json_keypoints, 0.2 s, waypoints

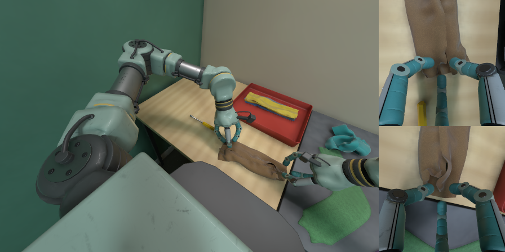R 427 -116 49, 11 42 -90, 98 -20 3, 31, tips 0 -24 146, 20 11 147, -20 12 147. L 403 104 48, -12 -43 -90, -84 -44 32, 30, tips 0 23 146, 20 -12 147, -20 -12 147. Base. Camera 84 49 485, 49 41 -77, 64 -77 0
{"right": {"points": [413.6, -166.3, 157.6, 401.9, -111.4, 48.5, 451.7, -121.5, 49.9], "thumb": [0.0, -23.6, 146.4], "index": [20.2, 11.3, 146.7], "middle": [-20.1, 12.0, 146.8]}, "left": {"points": [417.7, 155.7, 155.3, 382.3, 93.4, 55.8, 424.5, 115.6, 39.6], "thumb": [0.0, 23.2, 146.4], "index": [20.2, -11.8, 146.8], "middle": [-19.7, -11.8, 147.0]}, "base": [0.0, 0.0, 0.000]}

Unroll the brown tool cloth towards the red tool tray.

{"right": {"points": [405.5, -158.8, 154.8, 399.6, -110.1, 42.4, 449.9, -114.4, 49.4], "thumb": [0.0, -23.8, 146.5], "index": [19.1, 11.2, 147.0], "middle": [-20.6, 11.6, 146.7]}, "left": {"points": [424.0, 147.9, 151.8, 382.6, 89.3, 52.3, 424.4, 112.0, 34.5], "thumb": [0.0, 23.0, 146.8], "index": [20.3, -11.5, 146.3], "middle": [-19.9, -12.0, 147.1]}}
